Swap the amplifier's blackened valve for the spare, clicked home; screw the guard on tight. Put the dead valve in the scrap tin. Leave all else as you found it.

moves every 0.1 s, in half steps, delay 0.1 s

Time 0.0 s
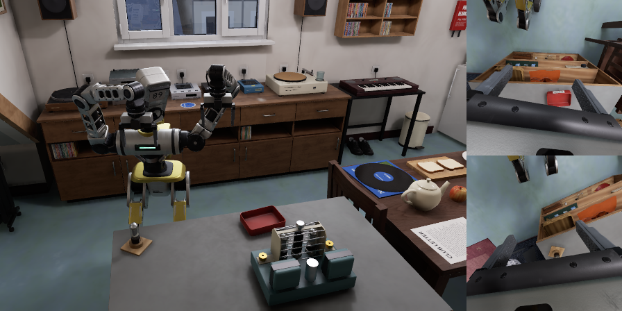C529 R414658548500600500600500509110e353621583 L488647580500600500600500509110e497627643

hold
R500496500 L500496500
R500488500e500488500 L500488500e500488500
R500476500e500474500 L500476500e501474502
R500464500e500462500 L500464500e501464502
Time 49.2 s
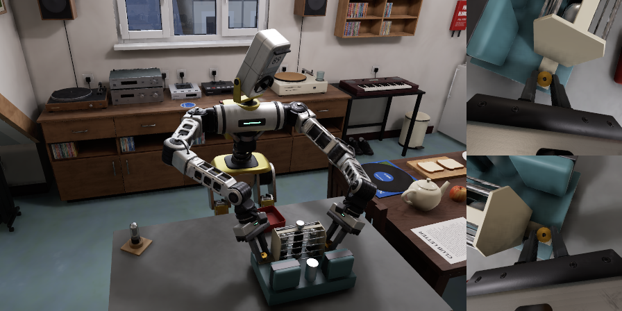C529 R532705451538587468436500423023e455645513 L586705467457587475450500587023e612665551

R499502502500426500500 L503502497500426500500e525538534
R499502502501430502500 L503502497500430500500e505544524
R498502501501436502500 L503502497500436500500
R498502501501440502500 L504502499500438500500
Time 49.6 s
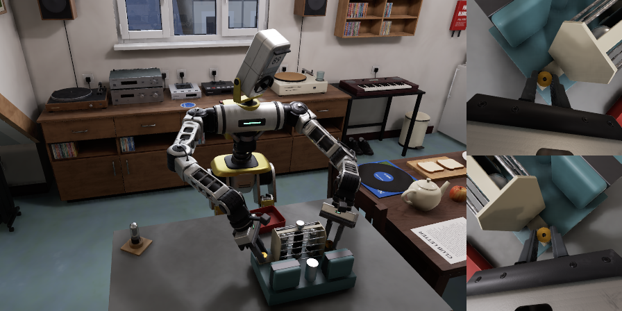C529 R532705451549587491483500402023e459651512 L586705467475587457414500550023e617673558

R498502501500452500500 L504500499498450501500
R498502501500476500500 L502500499500474500500
hold
hold
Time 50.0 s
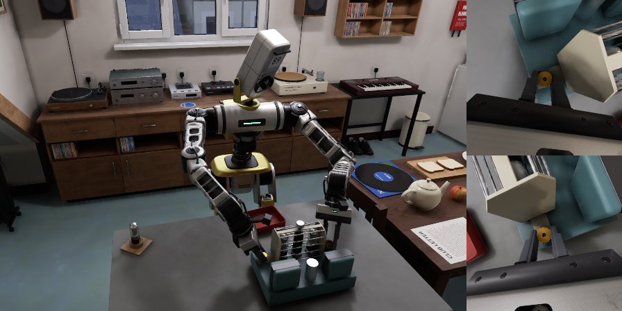C529 R532705451550586505510500401023e471652512 L586705467488587452403500524023e617675559

R498502499499526502510 L500502500500526500510e511486501
R497502497501550502509 L500502500500552500509e516472499
R499500498499560498500 L500500500500560500500
R502498499499564498500 L498498501500564500500
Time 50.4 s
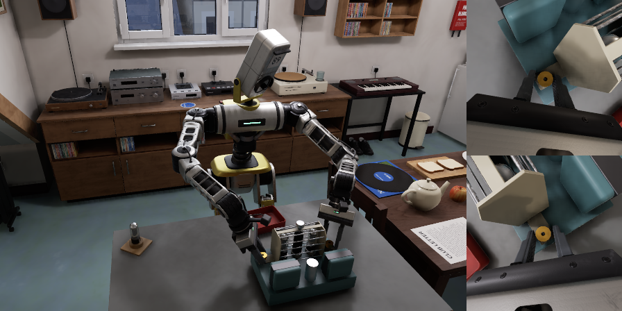C529 R531705451549587493486500401032e463652512 L587705467477587456411500547032e618672559

R500498500500568500500 L496500501500570500500
R499500498500574500500e484460501 L496498501500574500500
R499500498499568498500 L499500502500568500500
R499498498501540498500 L499500502498540501500
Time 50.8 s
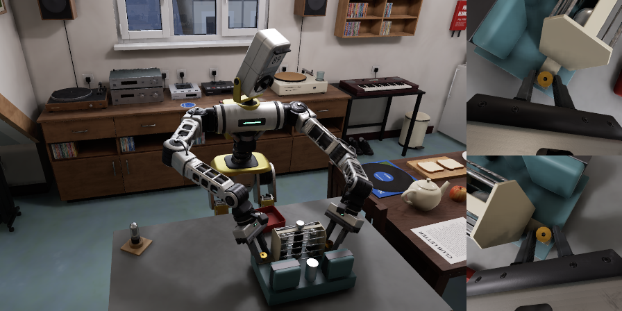C529 R532705451539587469439499421032e455646513 L586705467458587474446500584032e614667554

R500500500502504499468 L500500500500502500468
R501500502500462500500 L501500498499462498500
R500500500500434500500 L503500497499434498500
R501500502500426500500 L503502497500426500500e531534535
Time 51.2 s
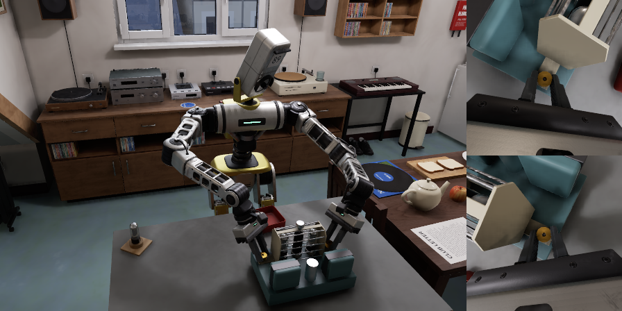C529 R532705451542586473446500416023e455645513 L586705467460587470440500580023e614666553

R501500502500432500500 L503500497498430501500e511540522
R500500500501436502500e552530499 L503500497500436500500
R498502501501440502500 L503500497500438500500
R498502501500452500500 L504500499498450501500
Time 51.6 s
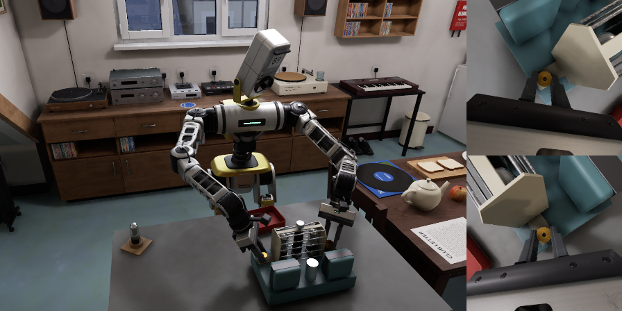C529 R532705451550587497494500400023e462652512 L586705467480587455408500540023e618673559

R498502501500476500500 L502500499498474501500
R498502499500504500510 L502500499499504498510
R499502496500534500500 L500500500499536498509
R499500498500554500500 L500500500500554500500
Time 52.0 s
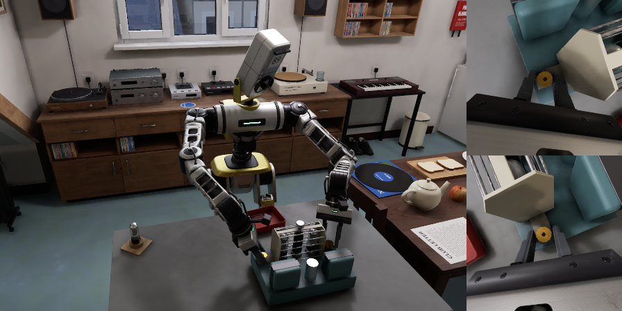C529 R532705451550587502504500400033e469653512 L587705467485587453405501531033e617674559

R500498500500560500500 L498500501500560500500
R500498500500566500500 L496500501500566500500e493474483
R499500498500572500500 L498500501500572500500
R499500498499576498500 L501500502500576500500
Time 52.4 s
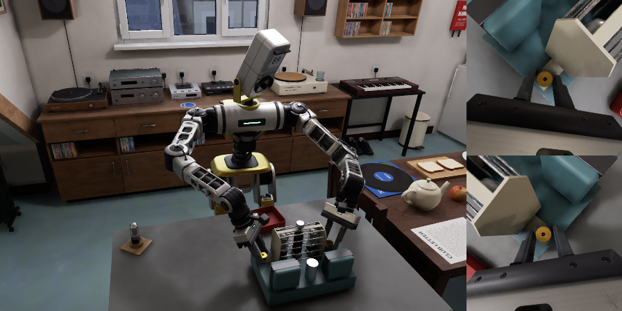C529 R532705451545587479458499409033e456650513 L586705467465587465429500571032e617670557

R500500500499558498500 L497500503500558500500
R500498500501526498467 L498498501498526501468
R500500500502486499500 L502500499500486500500
R500500500501450502500 L501500498500448500500
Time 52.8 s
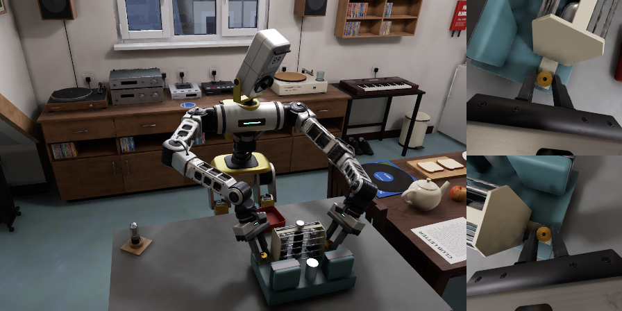C529 R532705451537586466432500427023e454646513 L586705467455587477455500589024e611664551

R500500500501430502500 L503502497500428500500
R501500502500428500500 L501502498500426500500e519538530
R501500502500434500500 L503502497500432500500e501540518
R500500500500438500500 L503502497500436500500
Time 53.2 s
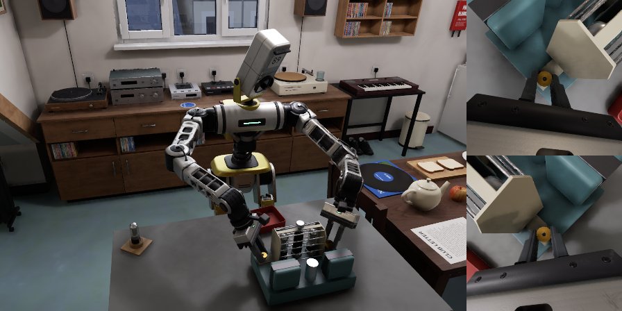C529 R532705451548587488475500403023e457651512 L586705467472587459417500556023e618671558

R500500500500440500500 L504502499500440500500
R500500500500460500500 L504500499500460500500
R500500500500486500510 L502502499500486500510
R499500498498518501509 L502502499500518500509
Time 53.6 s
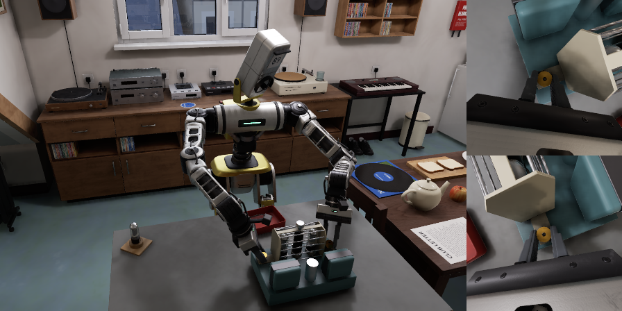C529 R532705451550587505510500401023e470653512 L586705467488587452403500525023e617674559

R499500498498546501500 L499502498500544500500
R499500498500558500500 L498498499500558500500
R500500500502562499500 L496498501500562500500
R499500498502568499500 L499500502500568500500e490472480
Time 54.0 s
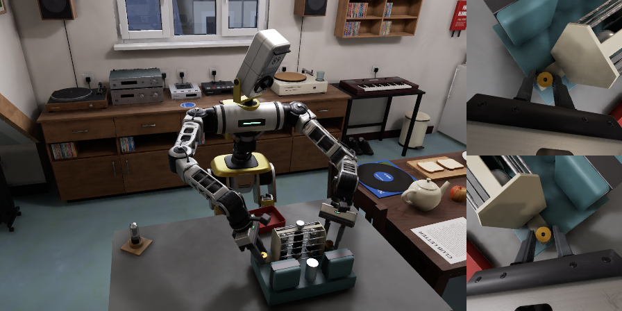C529 R532705451548587488477500403032e460652512 L586705467473587458416500555032e617673559

R499500498499574498500 L499500502500574500500
R499500498499570498500 L499498502500572500500
R498500501499544498500 L499500502500546500500
R500500500500512500468 L498500501498510501468
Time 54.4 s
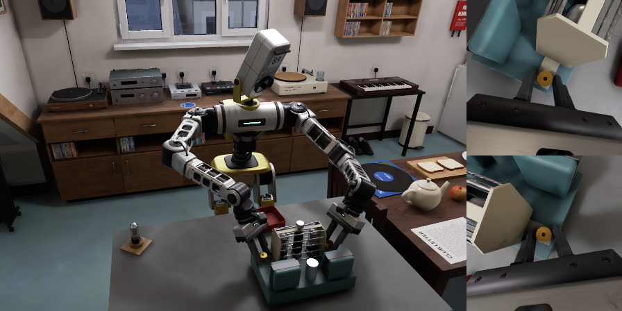C529 R532705451537586466433500426032e454646513 L586705467456587477454500589032e612666552

R500500500502472501500 L501500498499470498500
R500500500502440501500 L503500497499438498500
R501500502500426500500 L503502497500426500500e534534538
R501500502499428498500 L504500499500430500500
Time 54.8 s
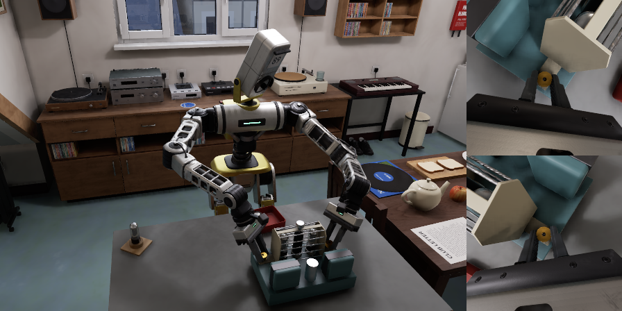C529 R532705451544587478455500411023e455648513 L586705467464587466431500572023e616668555

R500500500500434500500 L504500499500434500500
R500500500500440500500 L504500499500438500500
R500500500500448500500 L504500499500446500500
R500500500500470500500 L502500499500470500500
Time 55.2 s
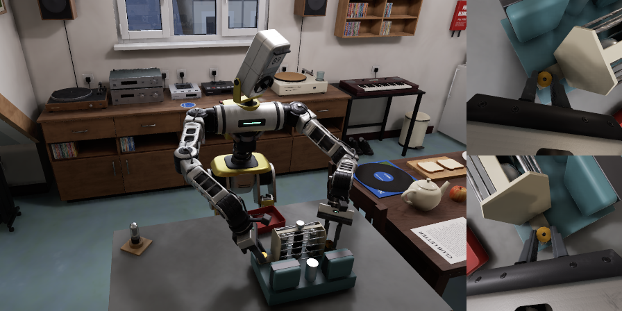C529 R532705451550587501502500400023e465652512 L586705467484587453405500532023e619672559

R500500500500498500510 L502500499500498500510
R499500498500530500509 L500500500500530500500
R499500498500552500500 L498500501500552500500
R499500498500560500500 L498500501500560500500
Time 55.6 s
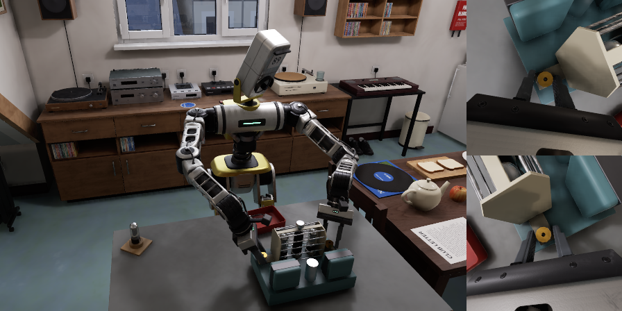C529 R532705451550587498496500400032e467653512 L587705467481587454408500539033e619672559

R499500498500564500500 L498500501500564500500
R499500498499570498500e465466502 L498500501500570500500
R499498498499576498500 L496500501500576500500
R500498500501564498500 L497498503500562500500
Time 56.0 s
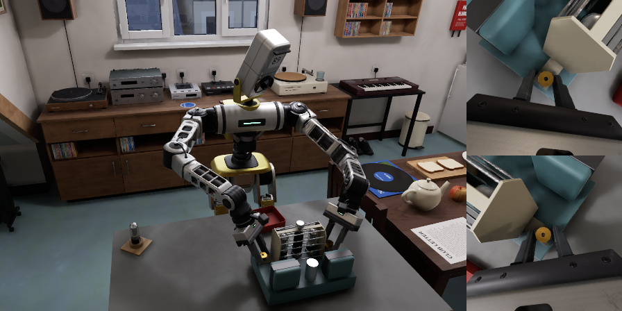C529 R532705451542587473448499415032e455648513 L586705467461587469438500578033e616668556

R500500500502532499500 L499498502498532501500
R500500500500494500468 L500500500500494500467
R500502500500456500500 L501502498500456500500
R501502502500432500500 L503502497499432498500
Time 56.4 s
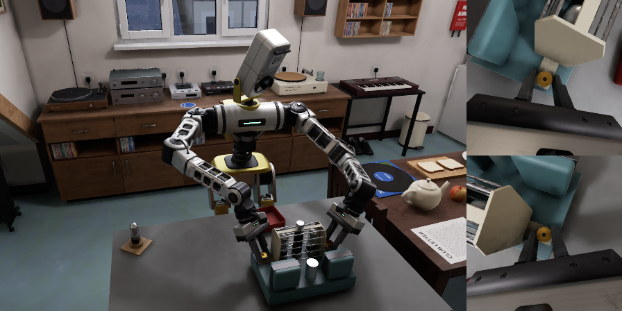C529 R532705451539586468437500422024e455644513 L586705467457587475448500586023e612665552

R501502502501428502500 L503502497499426498500e522540533
R499502502501432502500 L504502499500432500500e502544522
R498502501500438500500 L504502499500436500500
R498502501500440500500 L504502499499438498500
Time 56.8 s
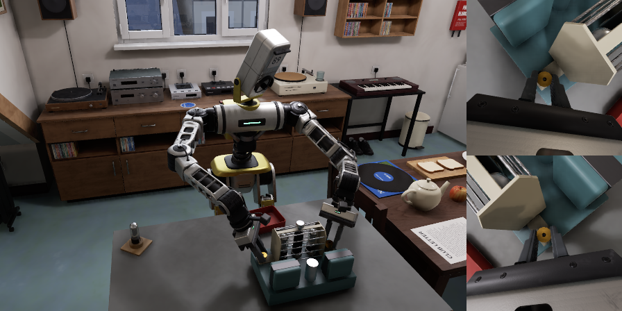C529 R532705451550587492485500401023e459650512 L586705467476587457412500548023e617673558

R498502501500456500500 L504502499500456500500
R498502501500480500510 L502502499500480500510
R498502499499512502509 L502502499499510498500
R501500496499540502500 L498500501500542500500
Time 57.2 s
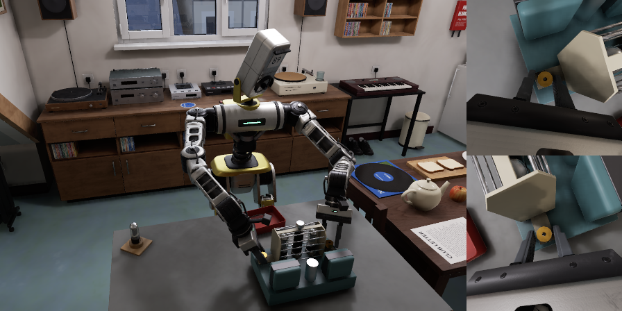C529 R532705451550587505509500400033e471652512 L587705467488587452403500525033e617675559

R501498498500556500500 L498498501500558500500
R500500500499562498500 L498498501500560500500
R500500500499566498500 L496500501500566500500
R499498498499572498500 L496500501500574500500
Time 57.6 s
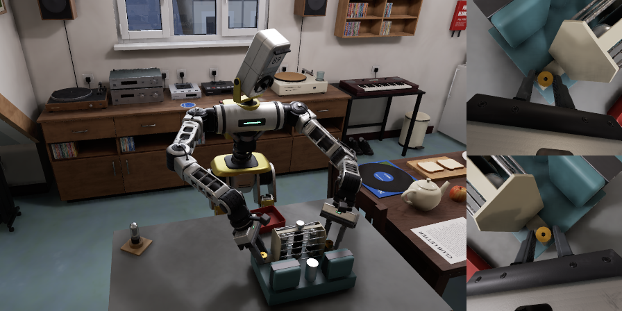C529 R532705451547587483468499405032e458650512 L586705467470587461422500562033e617672558

R499498498502574499500 L499500502501574502500
R499500498502552499500 L499498502499552502500
R500500500499520498468 L498498501498520501467
R501500502500478500500 L501500498499478498500
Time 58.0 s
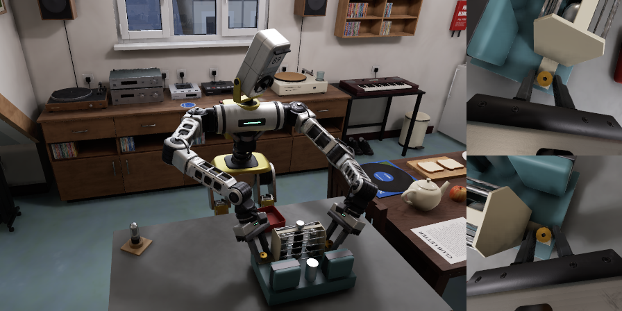C529 R532705451536587465431500427032e455644512 L586705467455586478456500590033e611666551

R500500500501444502500 L501502498501442498500
R501500502500428500500 L503502497499426498500
R501500502500428500500 L503502497500428500500
R501500502501434502500 L503502497500434500500
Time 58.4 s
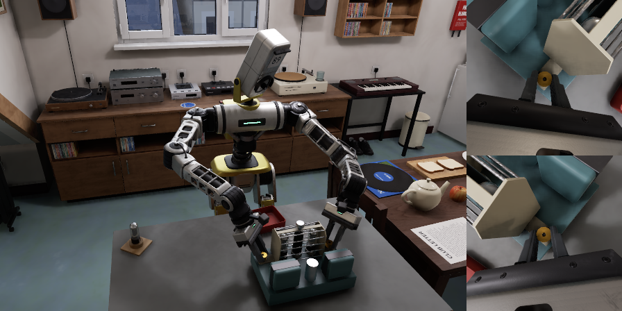C529 R532705451547586483466500406023e456648513 L586705467468587462424500564023e616670557

R500500500501438502500 L504502499500438500500
R498500501500444500500 L504502499500442500500
R498500501500466500500 L504502499500464500500
R498500501500492500510 L502502499500492500510
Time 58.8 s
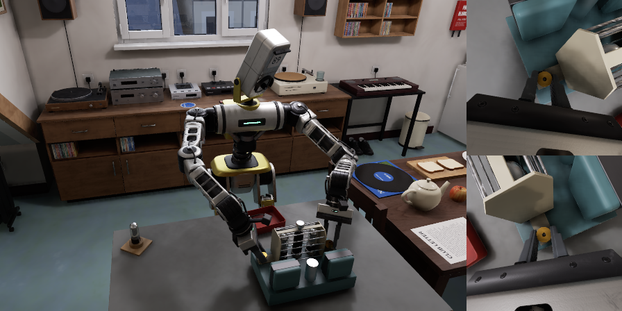C529 R532705451550587504508500400023e468652512 L586705467487587452403500526023e618672559

R499500498498524501500 L502502499499524498500
R499500496499548502500 L498500499500548500500
R499500498500558500500 L498498501500558500500
R500500500501562498500 L498500501500564500500
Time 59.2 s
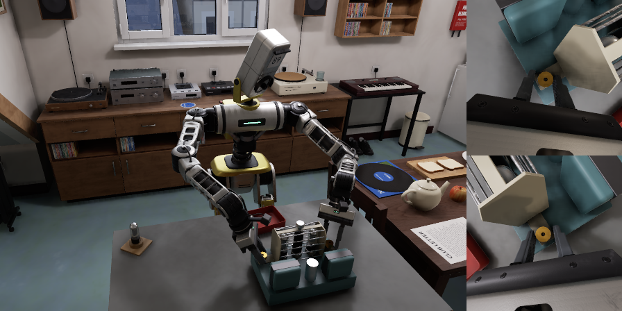C529 R532705451549587493486499401033e463651512 L587705466477587456411500546033e618672559

R500500500499570498500 L498500501500570500500
R499500498500576500500 L496498501500574500500
R499498498502568499500 L497498503500568500500
R499498498501538498500e506476498 L499500502498540501500
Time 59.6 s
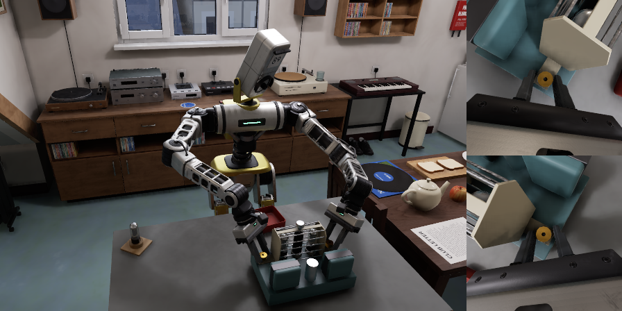C529 R532705451539587469439499421033e455646513 L586705467458587473446500584033e614667554

R500500500499502498467 L500500500500502500467
R501500502500464500500 L502502499500462500500
R501502502501436502500 L503502497500434500500
R501502502501426502500 L503502497500426500500e527540534
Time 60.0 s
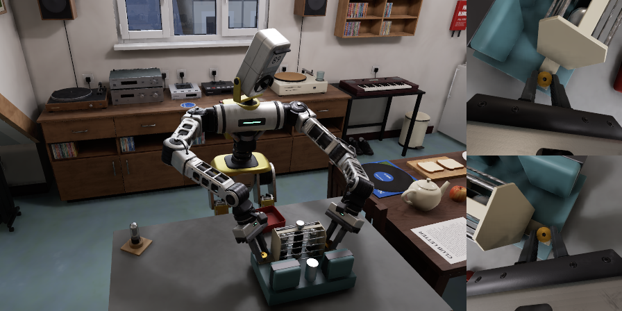C529 R532705451542586473446500416023e455645513 L586705467460587470440500580023e614666553

R501500502500430500500 L504502499500430500500e507546523
R500500500498436501500 L504502499500436500500
R498502501499440502500 L504502499500438500500
R498502501500452500500 L502502499500450500500
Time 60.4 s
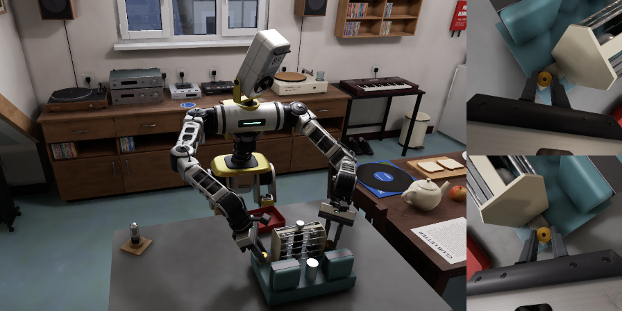C529 R532704451550586497494500400023e462651512 L586705467480587454408500540023e617674559

R498502501500476500500 L502502499500474500500
hold
hold
R499502498501524502510 L500502500500526500510e511486501
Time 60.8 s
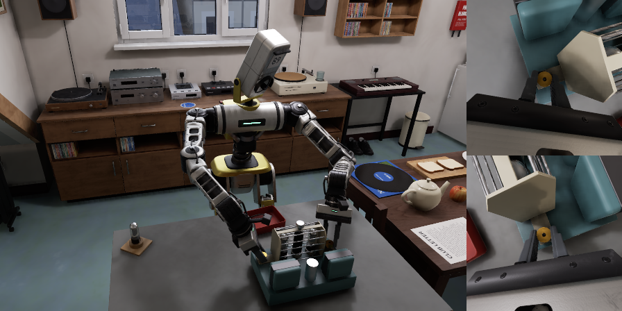C529 R532704451550586505510500401023e471652512 L587705467488587451403500524023e617675559

R499502496501550502509e429502500 L500502500500552500509e516472499
R499500498500560500500 L500502500499562498500
R502498499499564498500 L496498501500564500500
R501498498500570500500 L496498501500568500500
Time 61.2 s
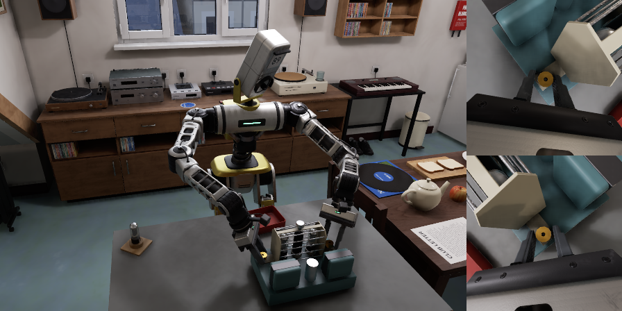C529 R532705451548587488475500403032e460652512 L587705467472587459418501557032e619671559

R499498498500574500500 L498498501500574500500
R498500499500566500500 L499500502500568500500
R498500499499540498500 L499498502498540501500
R500500500499504498468 L500500500500502500468
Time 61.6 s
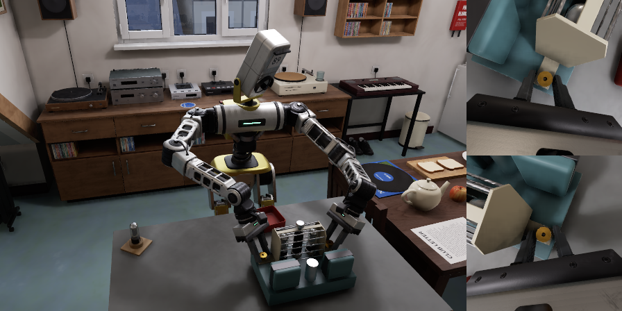C529 R531705451537587466432499426032e455646513 L586705467455587477454500589032e612665552

R501500502500464500500 L501500498500462500500
R501500502502436501500 L501502498499434498500
R501500502502426501500 L501502498499426498500e531530535
R501500502500430500500 L502502499500432500500e509536522
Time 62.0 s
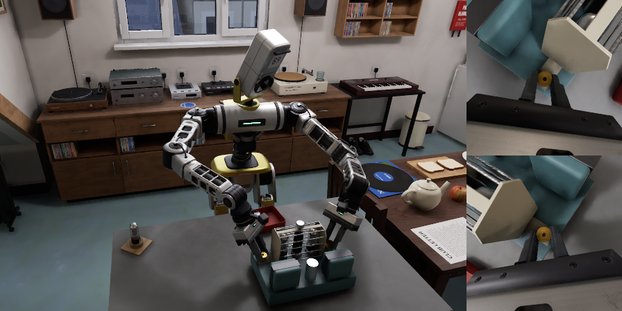C529 R532705451545587479458500409023e455648513 L586705467466587464429501570023e616668556

R500500500500436500500 L504502499501436502500
R500500500498438501500 L503500497501438502500
R499500502498450501500 L502500499500450500500
R498500501498474501500 L502500499
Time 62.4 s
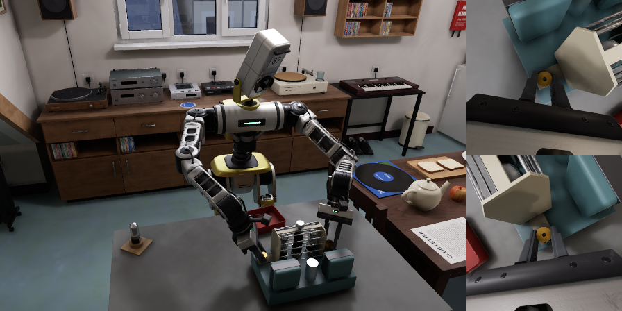C529 R532705451550587502504500400023e466652512 L586705467485587452405500530023e618673559

R500498500 L502498499500494500500
R500494500 L502494499
R499492498 L502492499
hold
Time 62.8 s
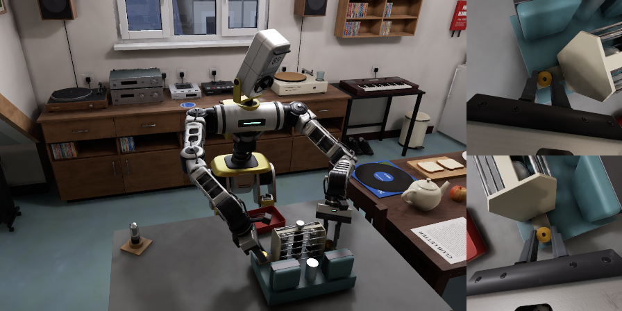C529 R532704451550587505511500401023e471652512 L587704467488587452403500524023e618673559

R500498500
hold
hold
R499478502500504500500 L507476502500504500500
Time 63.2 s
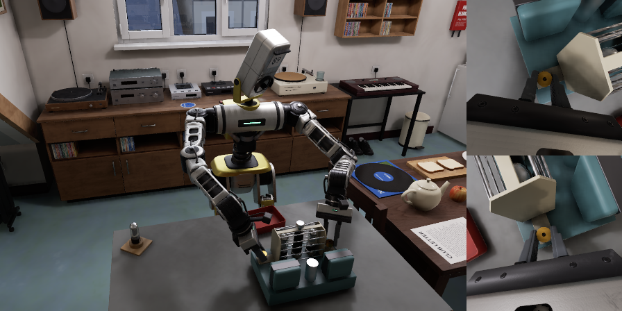C529 R532703451550587505511500401023e471652512 L587704467488587452403500524023e618673559

R496460507500508500500 L514456504500512500500
R492466521500518500500 L528462509499524498500
R489486533500528500500 L534488511500536500500
R484498538502534499500 L541498511501540502500
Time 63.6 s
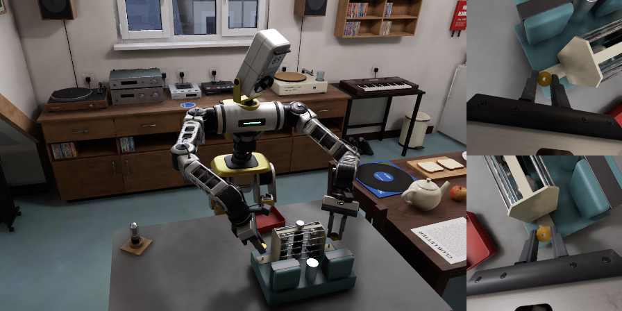C529 R531698454549587500500499400023e462649512 L591698468482587454407501537023e620670559

R482498545502540499500 L546506514500544500500
R477500557500550500500 L555518517500552500500
R476508566499556498500 L558534519500554500500
R479532563501552498500 L539560512500536500500
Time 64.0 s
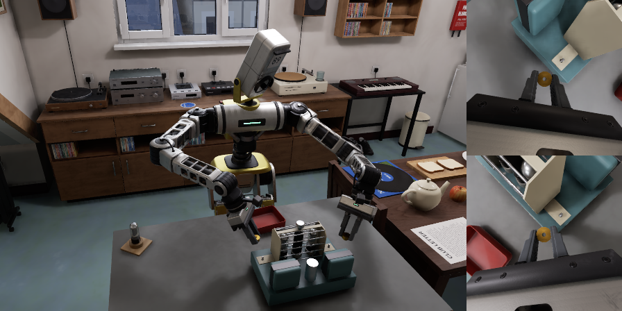C529 R526698465547587482467499406023e443646515 L602700471466587463426500567023e623668562

R484556553504542499500 L514580504499514498500
R490570530502524499500 L502572501499504498500
R497570509 L501552502
R501556502 L500538500
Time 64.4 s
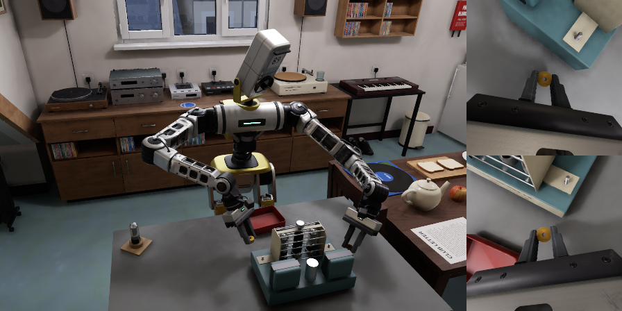C529 R522710474542586472444500417023e435647518 L605715472463587467434500575023e622672562

R500542500 L500530500
R500530500 L500514500
R500524500
R500514500
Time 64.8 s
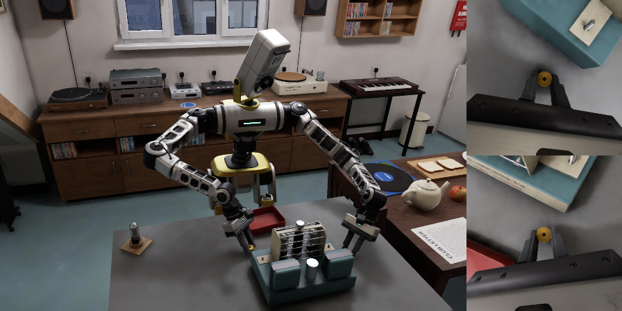C529 R523719474542586472444500417023e436651518 L605720472463587467434500575023e621674562

hold
hold
R500500500500500500517 L500500500500500500517
Re505490496
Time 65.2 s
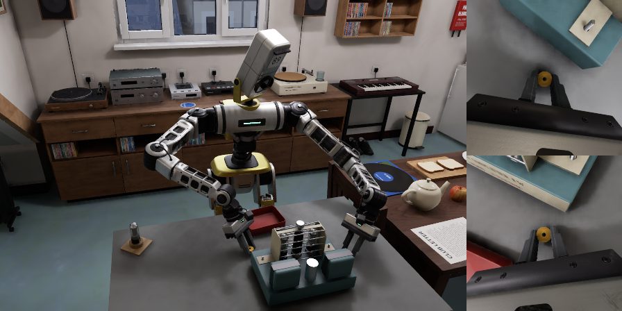C529 R523720474542586472444500417023e437652518 L605720472463587467434500575026e621674562

hold
hold
R500494500 L502492499
R500468500 L500464500
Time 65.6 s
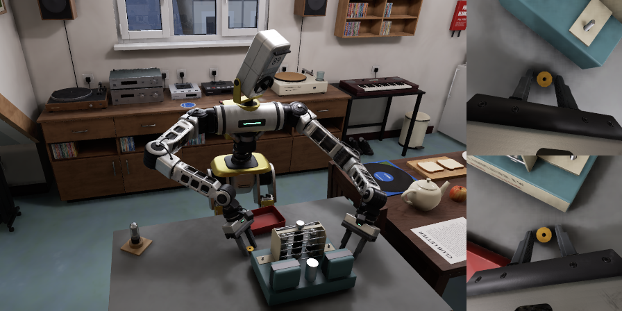C529 R523720474542586472444500417040e437651518 L605720472463587467434500575040e621674562

R498440501 L498430501500498500500
R498424499 L493400498500494500500
R494422495 L489386497500490500500
R486426489502498501500 L484380494500484500500e502458487
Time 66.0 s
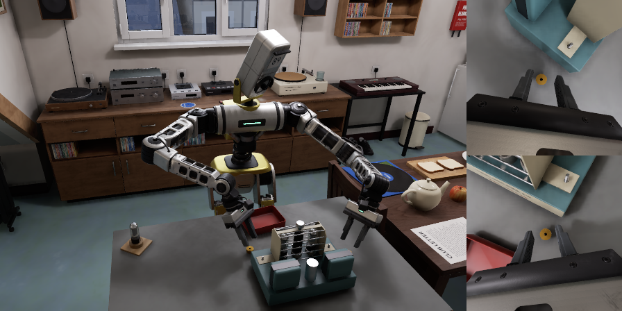C529 R522707473542586472444500417040e435646518 L604703472464587466432501573040e623669562

R478432483 L477378494501480502515e495460483
R475440478500496500500 L466382489501478502500e489454478
R470450476500494500510 L454394486500478500500
R469452472500494500500 L427422480500480500500
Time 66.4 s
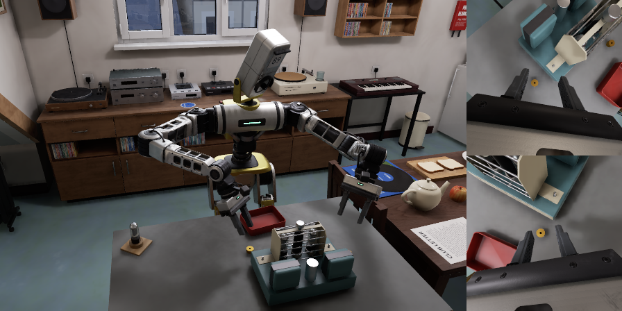C529 R518692470542587473447500415040e432640520 L599677470469586460421500562055e623660558

R467454474500496500500 L405454474500484500500
R467452474500496500500 L393482469500488500500
R469456474500494500500 L393500469500490500500
R474462476 L400506471500492500500
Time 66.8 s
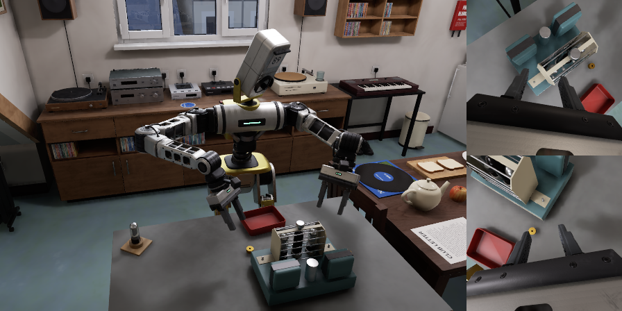C529 R510682464543587475450500413050e430638521 L578668464474587457415500552055e614653550

R480470483500498500500 L411506474500494500500
R489482491500498500500 L430502481500496500500
L452502487
L477502492498498501500
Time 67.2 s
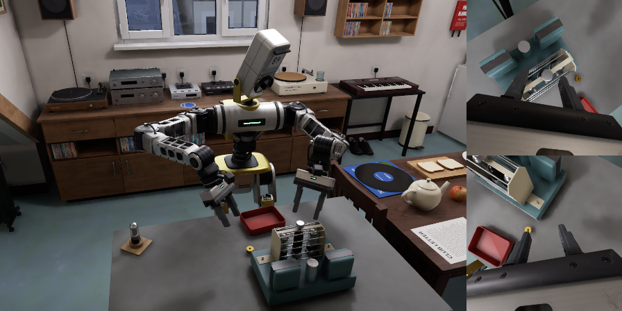C529 R507677461544587476452500412050e429636522 L560669459476587457413500549055e601651544

hold
L500500500500500500500
hold
hold
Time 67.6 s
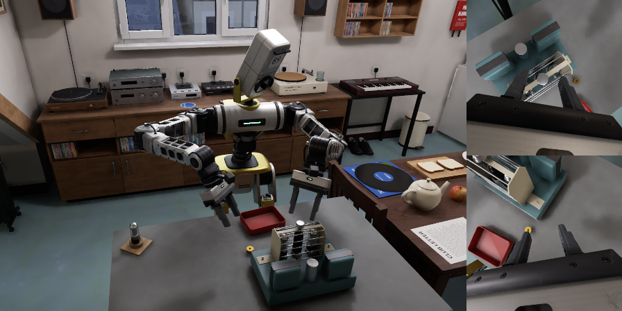C529 R507677461544587476452500412050e429636522 L558669459476587456412500548055e599650543

L500524500500500500490
L500546500500500500485
L502550499
L502536499
